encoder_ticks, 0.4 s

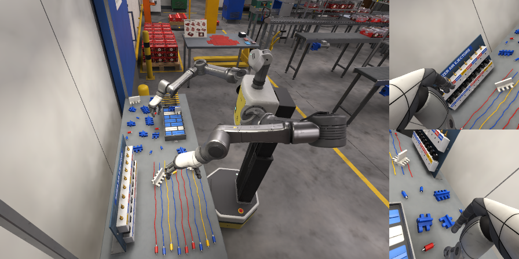R joints 67 55 -75 100 75 -41 11, 702 -150 139, 1 2 -100, 63 78 2, 17, tips 15 27 134, 17 74 135, 7 47 80, -11 43 71. L joints 49 140 -54 132 114 -36 15, 405 539 403, 0 0 -100, -100 0 0, 104, tips 9 10 133, 25 -112 135, 6 -113 135, -11 -113 131. Torso joints 816. Base. Camera 364 990 1066, 2 -74 -68, -100 -8 5
2807,2676,1195,3181,2896,1587,2170,17,15,27,134,17,74,135,7,47,80,-11,43,71,2603,3642,1435,3549,3344,1638,2220,104,9,10,133,25,-112,135,6,-113,135,-11,-113,131,816,0,0,2048

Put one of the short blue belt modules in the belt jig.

2819,2550,1204,3090,2689,1500,2473,17,15,27,134,16,73,135,7,47,80,-11,44,71,2604,3642,1434,3549,3345,1638,2218,104,9,10,133,25,-112,135,6,-113,135,-11,-113,131,816,0,0,2048
